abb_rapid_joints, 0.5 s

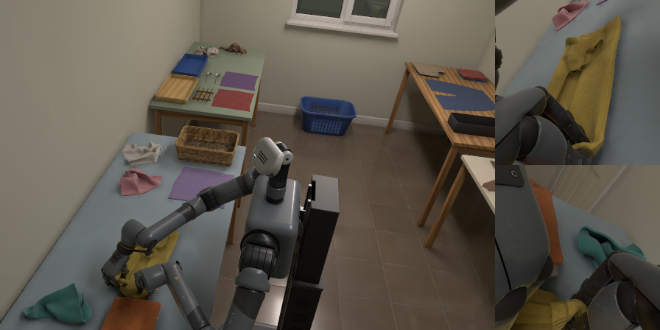R joints 51 12 -56 80 45 -60 8, 580 146 826, -1 -1 -100, 53 85 -1, 3, tips 17 30 124, 24 50 125, 6 49 125, -13 48 121. L joints 3 50 -26 131 49 -65 -2, 456 148 829, 0 -1 -100, -64 77 0, 3, tips 16 -36 124, 24 -54 125, 6 -56 124, -13 -50 121. Torso joints 622. Base. Camera 51 1061 2098, 8 -82 -57, -98 -16 9
T_ROB_R: MoveAbsJ [51.4,12.3,-56.2,80.3,44.6,-60.1,8.3], vmax, fine, tool0;
T_ROB_R: g_MoveTo 2.7;
T_ROB_R: Set_thumb [17.0,30.4,124.3];
T_ROB_R: Set_index [23.7,49.9,124.7];
T_ROB_R: Set_middle [5.6,49.4,125.5];
T_ROB_R: Set_ring [-12.6,47.7,120.8];
T_ROB_L: MoveAbsJ [3.5,49.7,-25.5,131.1,48.6,-65.2,-2.1], vmax, fine, tool0;
T_ROB_L: g_MoveTo 2.7;
T_ROB_L: Set_thumb [16.2,-35.9,123.9];
T_ROB_L: Set_index [24.1,-54.0,125.5];
T_ROB_L: Set_middle [5.6,-56.1,124.2];
T_ROB_L: Set_ring [-12.8,-49.8,121.3];
Set_torso [622.4];
Set_base [0.0,0.0,0.0];

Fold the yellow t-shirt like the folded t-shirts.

T_ROB_R: MoveAbsJ [53.5,15.7,-52.4,86.3,47.6,-66.2,8.8], vmax, fine, tool0;
T_ROB_R: g_MoveTo 0.0;
T_ROB_R: Set_thumb [21.0,65.3,110.1];
T_ROB_R: Set_index [21.7,30.0,115.8];
T_ROB_R: Set_middle [5.6,38.8,119.9];
T_ROB_R: Set_ring [-12.3,47.6,120.7];
T_ROB_L: MoveAbsJ [8.9,50.4,-23.7,135.6,51.8,-72.4,3.5], vmax, fine, tool0;
T_ROB_L: g_MoveTo 0.0;
T_ROB_L: Set_thumb [20.4,-67.6,109.3];
T_ROB_L: Set_index [22.2,-34.0,116.4];
T_ROB_L: Set_middle [5.6,-47.9,120.5];
T_ROB_L: Set_ring [-12.9,-45.1,119.1];
